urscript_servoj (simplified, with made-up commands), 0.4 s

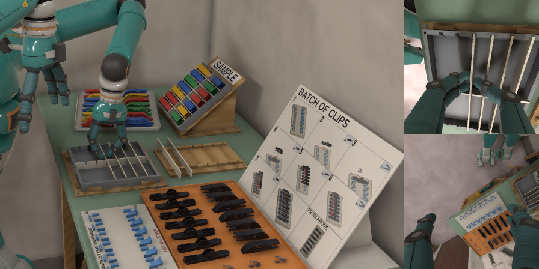R joints 130 88 -62 114 124 -112 -26, 382 -255 1112, 0 0 -100, 0 100 0, 126, tips 0 -75 146, 12 74 147, -12 74 147. L joints 121 75 -99 136 -82 66 115, 346 157 837, -9 -8 -99, 84 53 -12, 6, tips 0 12 144, 12 -11 147, -12 -11 146. Torso joints 389. Base. Camera 881 -1247 1545, -18 90 -40, 98 21 5
right: servoj([2.2757, 1.5338, -1.0745, 1.9831, 2.1729, -1.9616, -0.4451])
right: rq_move(0)
right: set_thumb([0.000, -0.075, 0.146])
right: set_index([0.012, 0.074, 0.147])
right: set_middle([-0.012, 0.074, 0.147])
left: servoj([2.1111, 1.3093, -1.7202, 2.3680, -1.4377, 1.1532, 2.0045])
left: rq_move(243)
left: set_thumb([0.000, 0.012, 0.144])
left: set_index([0.012, -0.011, 0.147])
left: set_middle([-0.012, -0.011, 0.146])
set_torso([0.389])
set_base([0.000, 0.000, 0.0000])

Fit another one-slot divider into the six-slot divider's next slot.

left: servoj([2.1270, 1.3733, -1.6856, 2.2482, -1.3418, 1.2275, 1.8201])
left: rq_move(239)
left: set_thumb([0.000, 0.014, 0.145])
left: set_index([0.012, -0.012, 0.147])
set_base([0.000, 0.000, 0.0001])
